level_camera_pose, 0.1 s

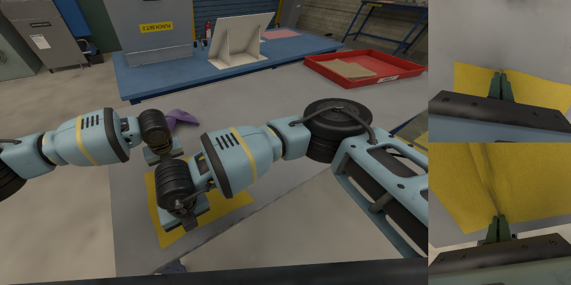R -67 473 120, 3 100 -7, 89 0 45, 3. L -162 472 311, -4 99 9, 90 0 43, 3. Base. Head -3 48. Camera 487, 0 74 67, 100 0 0
R483618280503600493589500545003 L460618328496599509590500543003 B500500500 E500500

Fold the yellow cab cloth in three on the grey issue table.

R484617280503600492589501545000 L459617328496600509590500543001
